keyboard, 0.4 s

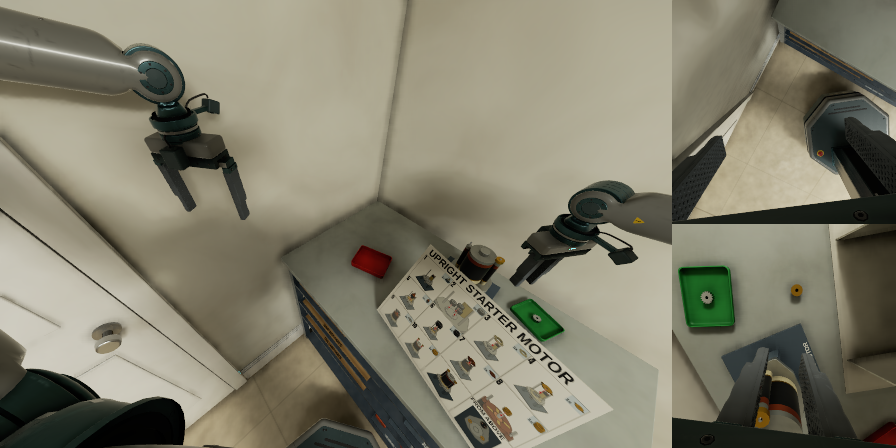R 504 518 342, 0 100 0, -99 0 -16, 33. L -274 321 400, 0 100 0, 98 0 -21, 128. Base. Camera 1611, 0 68 74, 100 0 0

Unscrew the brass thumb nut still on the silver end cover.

R> d1 r2 w38 e16
